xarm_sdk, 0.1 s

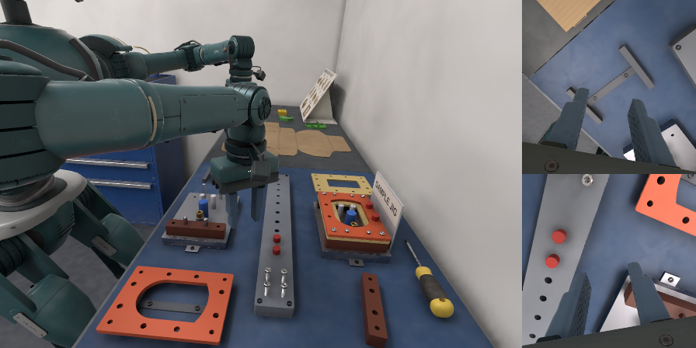R 472 -124 905, 0 0 -100, -82 -57 0, 38. L 408 287 977, 0 0 -100, 61 -79 0, 40. Base. Camera 522 -551 1202, -5 90 -43, 100 7 4
right.set_servo_cartesian([472.4, -124.2, 904.6, 179.8, -0.2, -55.4])
right.set_gripper_position(290)
left.set_servo_cartesian([407.6, 286.6, 977.4, 179.9, 0.0, 37.6])
left.set_gripper_position(306)
base.move(0.0, 0.0, 0.0)

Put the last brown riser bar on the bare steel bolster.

right.set_servo_cartesian([497.5, -132.8, 901.5, 180.3, 0.0, -64.5])
left.set_servo_cartesian([407.8, 286.6, 977.2, 179.9, 0.0, 37.6])
base.move(-0.2, 0.0, 0.0)
